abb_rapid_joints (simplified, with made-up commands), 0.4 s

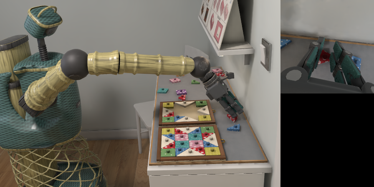R joints 130 33 39 72 -71 -45 35, 1033 -363 50, 61 -5 -79, -9 -100 0, 25. Torso joints 350. Base. Camera 904 -1588 629, -19 91 -37, 98 17 -9
MoveAbsJ [129.7,32.9,39.0,71.7,-71.2,-45.4,35.3], v10, fine, tool0;
g_MoveTo 24.7;
Set_torso [349.7];
Set_base [0.0,0.0,0.0];

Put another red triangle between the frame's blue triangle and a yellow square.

MoveAbsJ [129.7,32.8,38.8,71.9,-71.3,-45.2,35.5], v10, fine, tool0;
g_MoveTo 0.0;
